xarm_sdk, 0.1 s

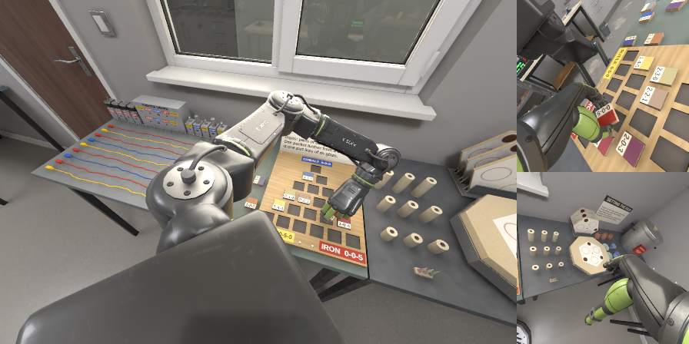R 448 -146 478, 0 0 -100, 100 0 0, 96, tips 15 -12 123, 21 106 124, 4 106 125, -13 107 122, -28 104 102. L 404 217 68, 0 1 -100, 98 22 0, 37, tips 15 -20 124, 23 -72 126, 6 -72 125, -10 -43 56, -22 -42 51. Base. Head 63 49. Camera 59 70 596, 30 59 -75, 89 -46 0
right.set_servo_cartesian([447.6, -145.7, 478.1, -179.9, 0.0, 90.0])
right.set_gripper_position(850)
right.move_thumb(15.0, -12.1, 123.1)
right.move_index(21.1, 105.6, 124.2)
right.move_middle(4.0, 106.3, 125.3)
right.move_ring(-12.5, 106.7, 121.6)
right.move_little(-28.1, 104.4, 102.2)
left.set_servo_cartesian([403.6, 216.6, 67.7, -180.0, -0.7, 102.6])
left.set_gripper_position(327)
left.move_thumb(15.3, -20.5, 124.0)
left.move_index(23.4, -72.4, 125.7)
left.move_middle(6.2, -72.4, 125.3)
left.move_ring(-9.8, -42.7, 56.0)
left.move_little(-22.2, -41.6, 50.7)
base.move(0.0, 0.0, 0.0)
head.move(62.5, 48.7)

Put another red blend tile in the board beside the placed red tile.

right.set_servo_cartesian([447.7, -145.8, 478.0, -179.8, 0.1, 90.0])
right.move_thumb(14.9, -12.0, 123.1)
left.set_servo_cartesian([416.5, 154.8, 61.6, -179.5, 0.3, 122.1])
left.set_gripper_position(198)
left.move_thumb(16.3, -37.5, 120.3)
left.move_index(22.5, -62.9, 123.2)
left.move_middle(6.0, -63.8, 122.1)
left.move_ring(-9.9, -42.8, 55.9)
left.move_little(-22.0, -41.6, 50.6)
head.move(62.3, 48.7)
